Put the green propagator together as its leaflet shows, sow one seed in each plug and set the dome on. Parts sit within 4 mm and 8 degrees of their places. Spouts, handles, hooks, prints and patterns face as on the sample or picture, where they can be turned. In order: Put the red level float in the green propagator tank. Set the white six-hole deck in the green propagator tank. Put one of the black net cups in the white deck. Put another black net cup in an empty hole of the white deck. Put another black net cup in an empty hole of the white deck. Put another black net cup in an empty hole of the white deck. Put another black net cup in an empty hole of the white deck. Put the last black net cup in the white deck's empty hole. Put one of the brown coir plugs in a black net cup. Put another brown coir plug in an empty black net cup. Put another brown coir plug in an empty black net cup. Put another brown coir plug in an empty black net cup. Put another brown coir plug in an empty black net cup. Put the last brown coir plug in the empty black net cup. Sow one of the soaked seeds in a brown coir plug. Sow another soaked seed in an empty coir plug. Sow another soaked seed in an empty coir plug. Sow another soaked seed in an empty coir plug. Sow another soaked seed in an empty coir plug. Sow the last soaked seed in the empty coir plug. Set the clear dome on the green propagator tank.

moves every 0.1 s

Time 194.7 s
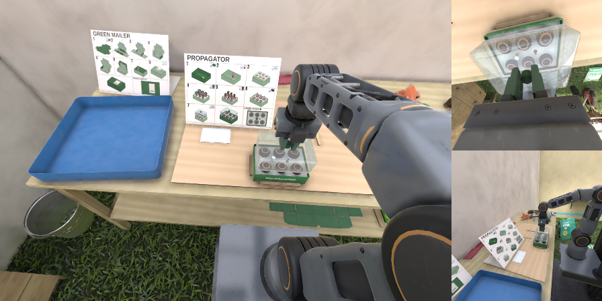C554 R540608331500600500600500494019e540536249

hold
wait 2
R500501500
R500503500500500499500
R499504500
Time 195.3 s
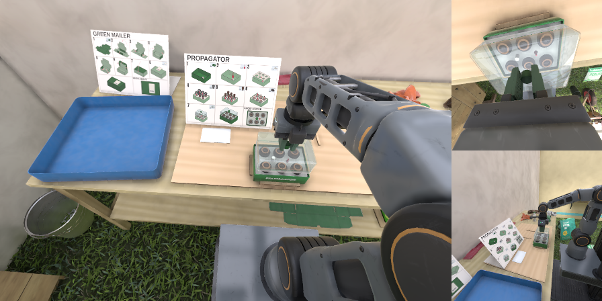C554 R540609331501600500600499494019e540536249

R499504499500499499500
R500505499
R501505500
R501504501
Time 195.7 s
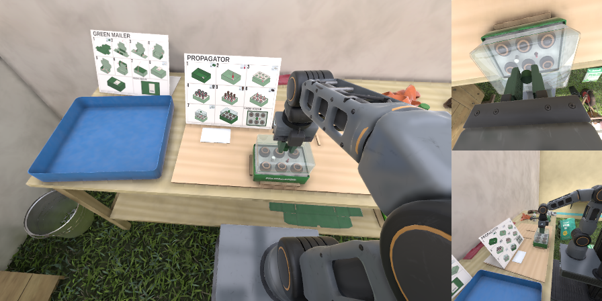C554 R540611331501600500600499495019e540536250

R500504500
R500504500
R500505500
R500505500
